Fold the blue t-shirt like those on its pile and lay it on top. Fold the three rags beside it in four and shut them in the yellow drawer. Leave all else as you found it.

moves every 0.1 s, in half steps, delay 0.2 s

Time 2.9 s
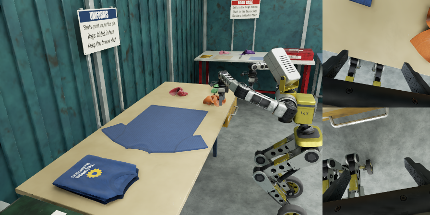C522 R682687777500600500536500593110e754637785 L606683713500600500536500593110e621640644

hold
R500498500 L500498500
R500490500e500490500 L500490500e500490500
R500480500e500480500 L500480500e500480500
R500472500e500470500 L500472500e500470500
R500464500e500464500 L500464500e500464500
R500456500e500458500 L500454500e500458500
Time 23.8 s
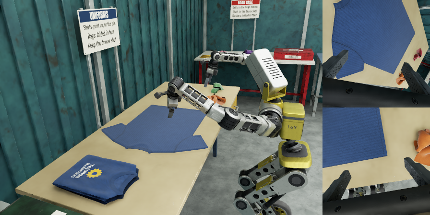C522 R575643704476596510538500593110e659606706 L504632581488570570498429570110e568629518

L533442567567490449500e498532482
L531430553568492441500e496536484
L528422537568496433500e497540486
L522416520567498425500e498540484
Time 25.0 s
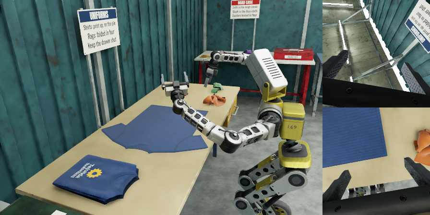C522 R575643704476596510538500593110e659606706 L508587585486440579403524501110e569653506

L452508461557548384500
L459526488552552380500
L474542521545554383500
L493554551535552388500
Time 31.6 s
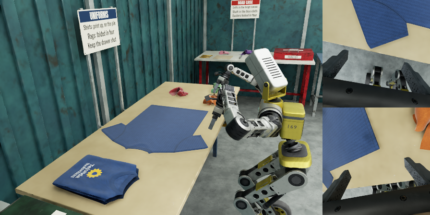C522 R594668717455587479548543576110e682656726 L562664580469594514540500592110e575633504

R476498462515490492500e460476500
R479496468517492492500e462476500
R483496472518492494500e464474498
R485494475518492494500e470472497
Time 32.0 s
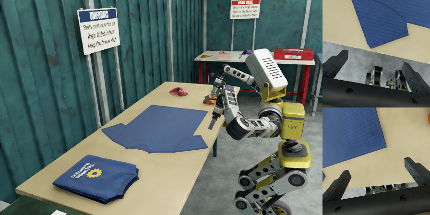C522 R589668709461591487544531584110e673652726 L562664580469594514540500592110e576632504

R488492479520494494500e476468496
R490490483520496496500e480470496
R493490487518498496500e479470494
R495492490516498496500e483472494
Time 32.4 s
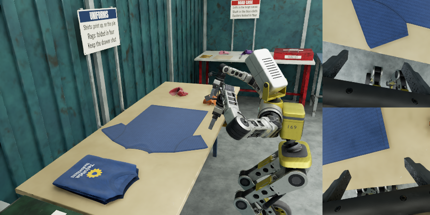C522 R586666704465594499541516590110e667645725 L562664580469594514540500591110e576632504

R497492492514498497500e485476493
R497492494512498497500e489480495
R498492496510500499500e491482495
R498494498510500499500e496484496
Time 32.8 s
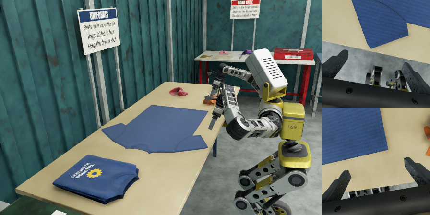C522 R585665702468594508541506591110e664640724 L562664580469594514540500592110e576632504

R500496500508500499500e496488496
R500498500e500492498
hold
hold
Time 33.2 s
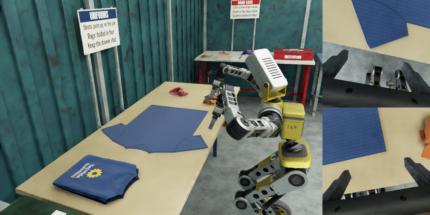C522 R585664702469594514541500591110e663637724 L562664580469594514540500591110e576632504

hold
R490524501500500500490 L488524505500500500490
R480550502500500500480 L479550510500500500480
R474562505 L473562515
R476558504500500500490 L475560515500500500490
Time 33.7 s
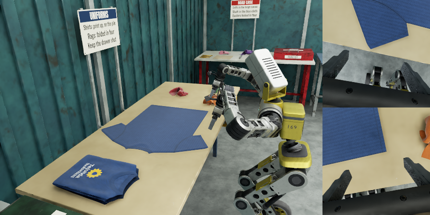C522 R583667702468594514541500591090e662639724 L561667581469594514540500591090e575634504

R476558504 L475558513
R476560504502498500490 L475558513500500500490
R476560504 L475558513
R476558504500500500490 L475560515500500502490
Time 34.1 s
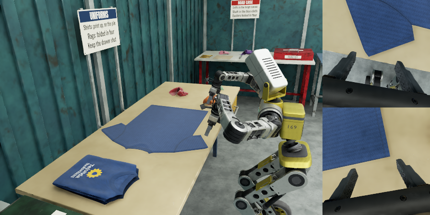C522 R578680703469594514541500591070e660643724 L555680584469594514540500592070e572639505

R476558504 L473558515
R478554504e484510498 L475554513
R486534501 L487534507
hold
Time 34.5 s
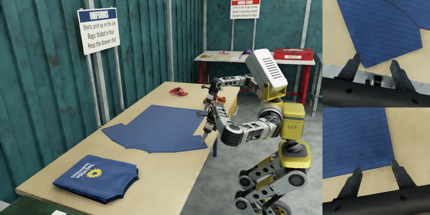C522 R573693704469594514540500592060e656647724 L550693587468594514540500592060e569644508

L500500500
hold
R500500500
hold
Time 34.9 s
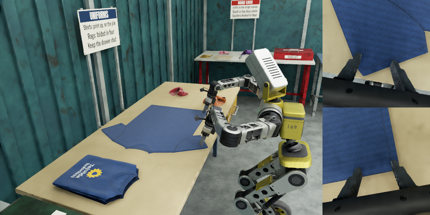C522 R572696704469594514540500592060e656647724 L549696588468594514540500592060e569645508

R500502500 L500500500
R500506502 L498502500
R498508502 L498506500
R498508502 L498508500
R498508500 L498506500
R496508500 L498506502
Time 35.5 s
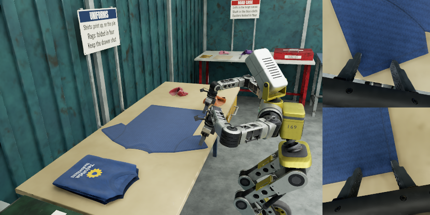C522 R572697704469594514540500592060e655647724 L548697588468594514540500592060e568645508

R496508500 L498506502
R498506500 L498506500
R498506500 L500504500
R496508500 L500504500
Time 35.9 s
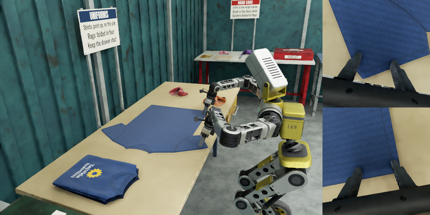C522 R571699705469594514540500592060e655648724 L548698588468594514540500592060e568646509

R496508502 L498506500
R498508502 L498506500
R498508502 L498504502
R498510502 L498504502
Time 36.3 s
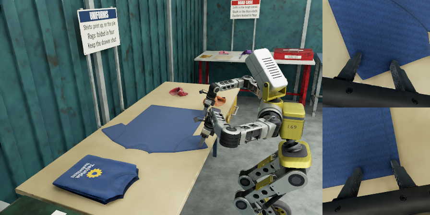C522 R570700705469594514540500592060e655648724 L548699588468594514540500592060e568646509

L498504502
L498504500
hold
hold
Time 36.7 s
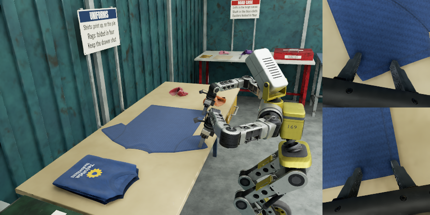C522 R570700705468594514540500592060e654648724 L547700588468594514540500591060e568646509

hold
hold
L498504500
L498506500
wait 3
R500512500
R500512500500500498494 L498506500498500498494
R500510498
R498510498500500498495 L498506500498500500494
R498510496
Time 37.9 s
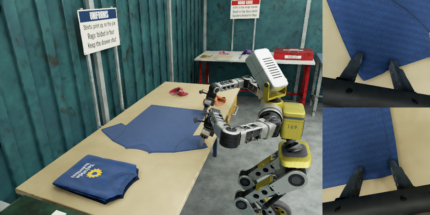C522 R570700705468594514540500592054e654648724 L547700589469594514540500591054e568646509

R497510494500500498495 L500506500500500500495
R499510494
R499510494498500498495 L500506498498500498495
R499510494
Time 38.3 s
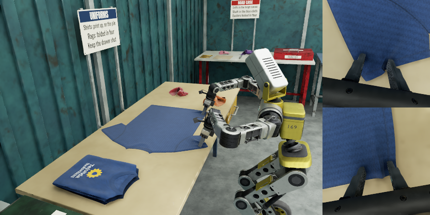C522 R569700704469594514540499592044e653648724 L547700589468594515540499591044e568647509

R497510494500500498495 L498506498498500500495
R497510492
R499510492500500498495 L500506498500500500495
R499512494
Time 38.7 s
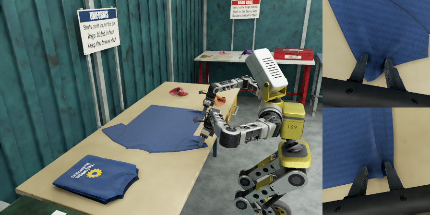C522 R569700703469594514540499592034e652648723 L547700589468594514541500591034e568646509

R497512494498500500495 L500508500498500498494
R497512492
R499512494500500498495 L500506498498500498495
R499512492
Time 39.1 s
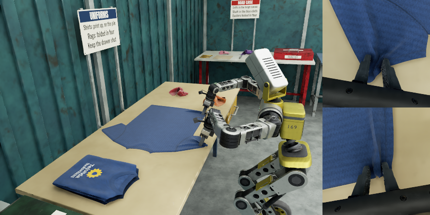C522 R568700702468594514540500592024e652648723 L547700589468594514541500591024e568646509

R499512494500500498494 L500508498498500500495
R497512494
R497512494498500498496 L500508498498500498495
R497512492 L498508498500500498500
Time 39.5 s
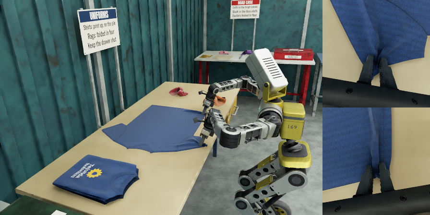C522 R568700700468594515540499591014e651648723 L547700589468594514541500591014e568647509

R497512492498500498497 L498508498500500498497
hold
R499512494500500498495 L500506498
R499512494 L500508498498500500500
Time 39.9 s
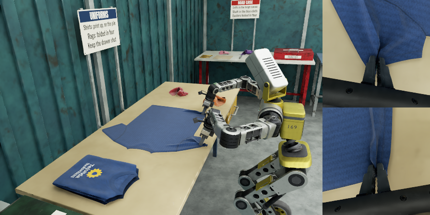C522 R567700699468594514540500591006e650648723 L547700589469594515541499591006e568647509

hold
L500506498498500498490
hold
hold
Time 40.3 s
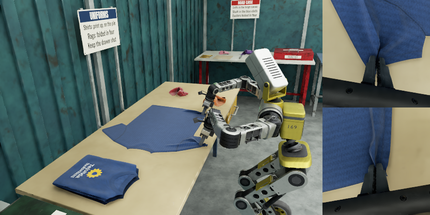C522 R567700699468594515541499591003e649648722 L547700589468594514541500591004e568647509

L500508500
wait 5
R510496495497500494500 L508494495498500496500
R519482492495498492500 L517480490497500494500
R521468492495498492500 L521468490497500494500
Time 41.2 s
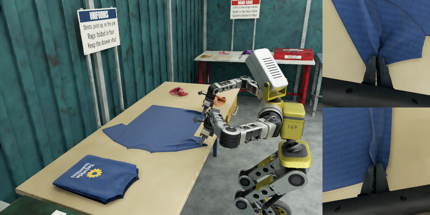C522 R568700698470594514540499591003e649648722 L548699588470594513540500591004e568646509

R523466492495500492500 L523468490495500492500
R529476487495500490500 L527478487495500490500
R537488484495500486500 L535486484495500486500
R539490484495500486500 L539490484493500487500
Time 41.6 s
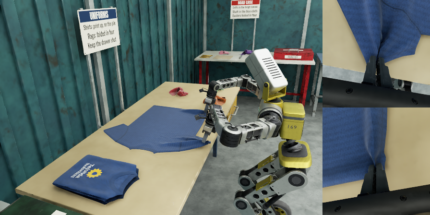C522 R573694696475596510540501592003e651646723 L553693586475596511540500591004e569644508

R539490484495500486500 L539492484493500487500
R539492484494500484500 L539492484495500486500
R538492482494500484500 L538492482494500484500
R538492482495500486500 L538492482492500485500
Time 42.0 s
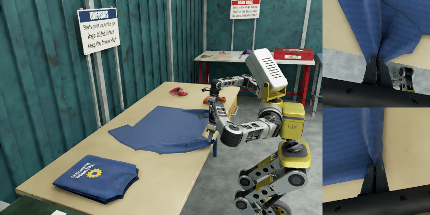C522 R582691693485599506540500592003e653645723 L561691582484599506540500592004e570643507

R539492484493500487500 L539492484493500487500
R539492484492500485500 L539492484495500486500
R539490484494500484500e508492501 L538492482494500484500
R539490484495500486500e508490501 L538492482494500484500e507494493
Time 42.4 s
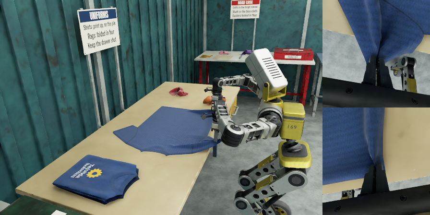C522 R590690689496600501540501592003e654644723 L569689579495600502540500592004e571642506

R539490484495500486500 L541490484493500487500e504492496
R538492482495500486500 L541490484493500487500e504492496
R538492482494500484500 L538492482494502484500
R539490484492500485500 L538492482494500484500
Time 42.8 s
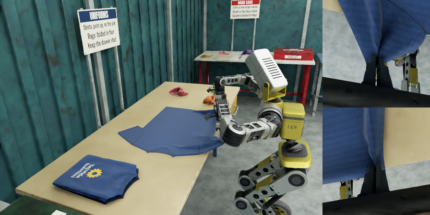C522 R598687685506600497540500592003e656643724 L578687575505600497540501592004e572641505

R539490484493500487500 L539490484493500487500
R539490484495500486500 L539490484493500487500
R537490484495500486500 L535490484495500486500
R523494490 L521494490
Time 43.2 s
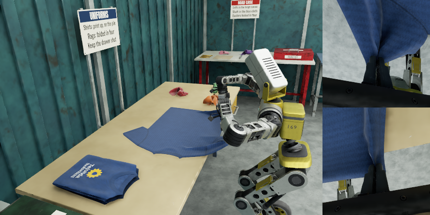C522 R607685682516598493540500592003e658643724 L586685571516598492540501591004e572641504

hold
R500500500500500498500
hold
hold
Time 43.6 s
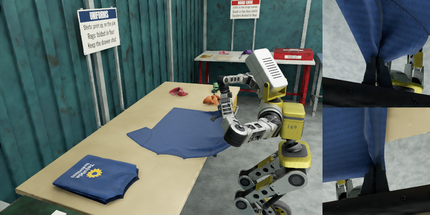C522 R610684680520598491540500592003e658643724 L589684570519598491540500592004e573641503

hold
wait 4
R494498503500500502500 L488486505
R487496507502500504500 L477472510502502502500
R483494510503500506500 L471466513502502504500
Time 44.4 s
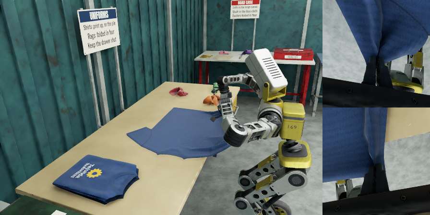C522 R609684680520598491540500592003e658643724 L588683570519598491540500592004e573640504

R485494510503500506500 L471468513503500506500
R485494510503502506500 L471468513503500506500
R485492508503502506500 L471468513502500504500
R485492508503500506500 L473466513500500504500
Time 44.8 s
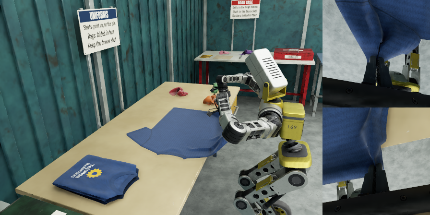C522 R606683683516598493540500591003e657642724 L582676573516599493541500591004e572638506

R483494510503500506500 L471468513503500506500
R481496512503500506500 L465470516503500506500e497482512
R481496512503500506500 L460474518503500506500
R481496512503500506500 L458474518503500506500
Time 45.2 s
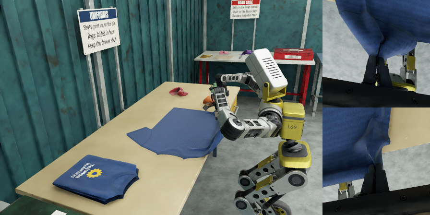C522 R602682685512599495541500591003e657642723 L575669576513599495540500591004e570634510

R481496512503500506500 L458474518503502506500
R481496510502500504500 L458476518503500506500e496480520
R479496512502500504500 L460476520503500506500e502472518
R479496512503500506500e498492498 L458474518503500506500e500474520
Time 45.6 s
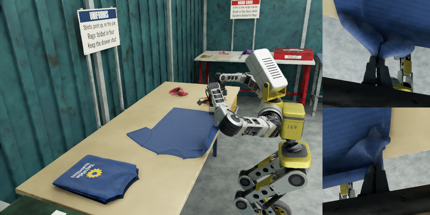C522 R598681687508600496541500591003e655642723 L566664580509600496541500591004e569631514

R481496512503500506500 L458474518503500506500e500476520
R481498512503500506500 L458484518e500476520
R483500512 L458492518500500504500e498482520
R483500510500500504500 L458494518500500504500
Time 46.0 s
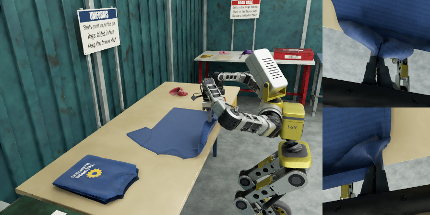C522 R594680690504600498540500591003e654640723 L557659584505600498541500591004e569626518

R483500510502500504500 L458494518503502506500
R483500512 L458494518
R483500512502500502500 L458494518502500504500
R483502512500500504500 L460496518
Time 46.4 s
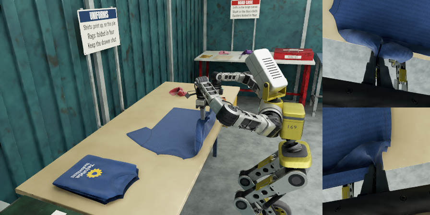C522 R590680692502600499541500591003e653640722 L548657588503600499541500591004e567624523

R485500510500500504500 L462496518500500504500
R490500505 L475496511
hold
L500500500
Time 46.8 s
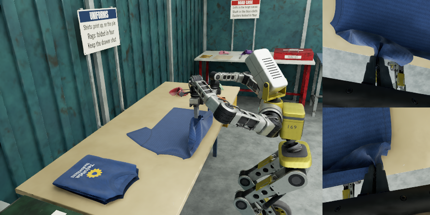C522 R587680694500600500541500591003e652641722 L540656592501600499541500591004e566624528

hold
hold
hold
hold
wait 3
